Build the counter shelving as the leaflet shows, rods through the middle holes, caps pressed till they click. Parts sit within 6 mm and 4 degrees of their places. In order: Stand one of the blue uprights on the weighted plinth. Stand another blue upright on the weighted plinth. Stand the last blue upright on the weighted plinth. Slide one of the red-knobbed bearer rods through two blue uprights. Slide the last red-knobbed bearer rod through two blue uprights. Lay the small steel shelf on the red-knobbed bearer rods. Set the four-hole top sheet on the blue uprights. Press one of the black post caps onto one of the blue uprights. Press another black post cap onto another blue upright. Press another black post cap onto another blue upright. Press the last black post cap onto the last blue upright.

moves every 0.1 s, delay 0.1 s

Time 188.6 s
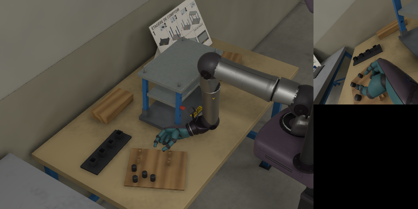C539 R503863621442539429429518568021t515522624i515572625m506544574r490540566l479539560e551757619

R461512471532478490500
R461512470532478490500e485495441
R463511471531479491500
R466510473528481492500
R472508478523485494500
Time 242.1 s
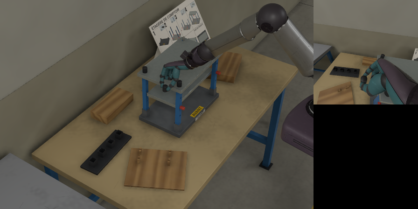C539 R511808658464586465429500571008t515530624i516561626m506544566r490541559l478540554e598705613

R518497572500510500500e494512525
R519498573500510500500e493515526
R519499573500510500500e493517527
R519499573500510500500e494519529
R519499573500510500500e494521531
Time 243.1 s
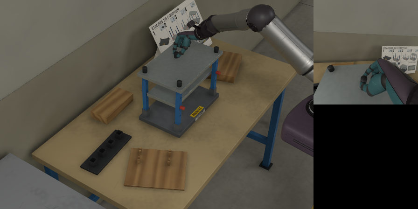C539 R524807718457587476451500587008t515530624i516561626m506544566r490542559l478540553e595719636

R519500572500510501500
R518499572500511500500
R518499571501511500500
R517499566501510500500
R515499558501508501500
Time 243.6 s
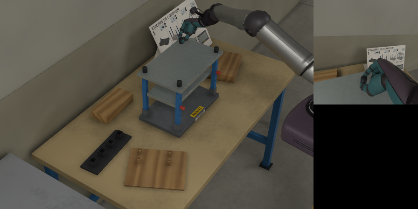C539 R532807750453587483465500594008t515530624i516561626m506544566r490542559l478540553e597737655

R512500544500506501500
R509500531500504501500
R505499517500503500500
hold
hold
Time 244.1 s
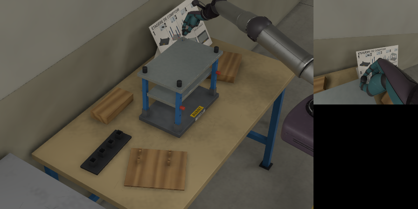C539 R535807763452587485471500596008t515530624i516561626m506544566r490542559l478540553e601746663

hold
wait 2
R501501499
R501502499
R501504499
R501505499
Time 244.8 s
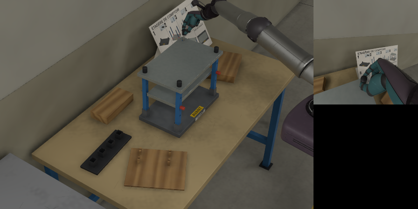C539 R535807763452587486471500596008t515530624i516561626m506544566r490542559l478540553e601747664

R500506499
R500506499
R500506499
R501506499
R501506499
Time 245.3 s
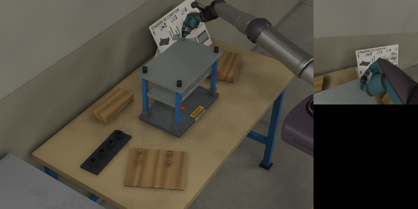C539 R534810764452587486471500596008t515530624i516561626m506544566r490542559l478540553e601748664

R502506499
R502506499
R501505499
R501505499
R501504499
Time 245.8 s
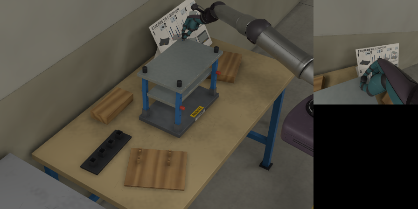C539 R534813763452587485471500596008t516530624i516561626m506544566r490542559l478540553e601750665

hold
hold
hold
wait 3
R501500498
hold
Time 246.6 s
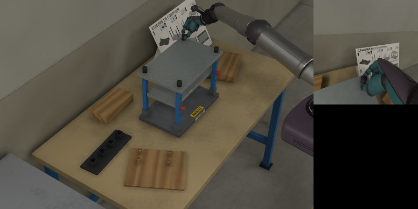C539 R534814763452587486471500596008t516530624i516561626m506544566r490542559l478540553e601750665

hold
hold
Rt502508498i501492497l501500501
Rt503517495i502484494
Rt503527490i504475489r500500499l500501500
Rt503528489i505473488m500500498r500500498l500501498
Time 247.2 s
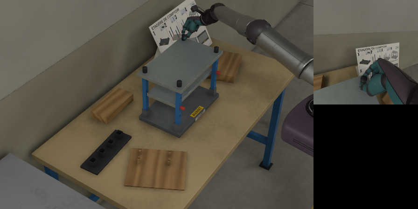C539 R534814763452587486471500596007t516530624i516560625m506544566r490542559l479540554e601750665

R502500499t503528489
R502502499m500501498r499501498
R501505499m500501498l500500499
R501507499e498508499
R501507499
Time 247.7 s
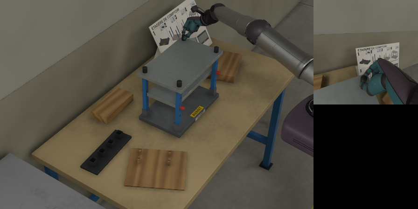C539 R534815763452587486471500596006t517531624i516560625m506545563r490543557l478541551e601751665

R501509498
R501510498
R501511499
R501511499
Rt499527489r500500499
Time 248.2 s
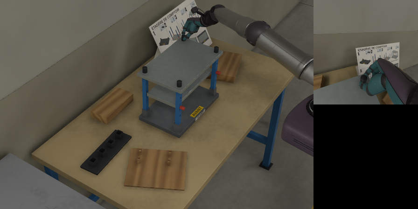C539 R534816763452586486471499596006t519532624i516560625m506545563r490543557l478541551e601752665

hold
hold
R502508498t499514495i502485495
R502506498t501500500i500499500
R502504498t500498500i500502500
R501502498t500497500i500504500
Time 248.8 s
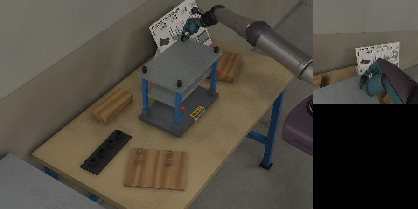C539 R535817763452587486471500596009t519530624i515561625m506545563r490543556l478541551e600752665

R501497498t499492500i500510500m500500502r500499502l500500502
R501495498t497491500i499512500m500498506r500499504l501497503
R501492499t497495500i499511500m500499504r500497505l501498505
R502489499i500503500m500500506r500499506l500499503
R502482499t499501500i500499500m500500506l500500502
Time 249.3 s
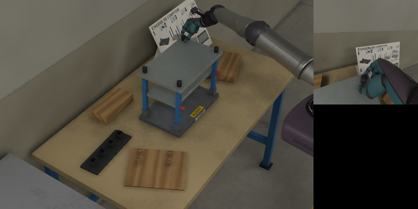C539 R534816763452587486471500596023t516521624i515574625m506544568r490540561l479539555e600751664

R503474499r500501503l501500502
R506465497m500500503r500500502l501500502
R511458495r500500502
R518456490l500500502
R524456485e501459481
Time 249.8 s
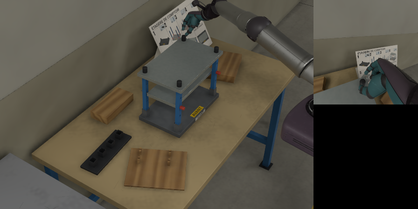C539 R536804763452587486471500596021t516522624i515573625m506544574r490541566l479539558e601741661

R527461481e502458478
R528468480e503461478
R524476483e504470483
R518484487
R511491492
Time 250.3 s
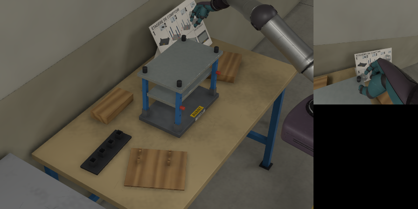C539 R546790756452587486472500596021t516522624i515572625m506544574r490541566l478539559e602726653

hold
R503498498
hold
hold
hold
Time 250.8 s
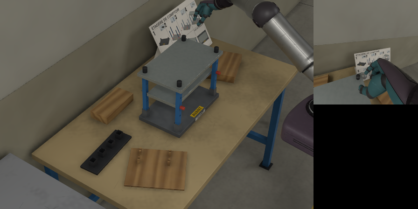C539 R548789755452587486471500596021t516522624i515572625m506544574r490541566l478539559e602725652

hold
hold
hold
hold
hold
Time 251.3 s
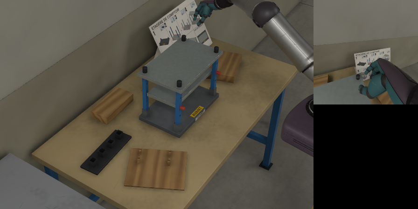C539 R548789755452587486471500596021t516522624i515572625m506544574r490541566l478539559e602724652

done
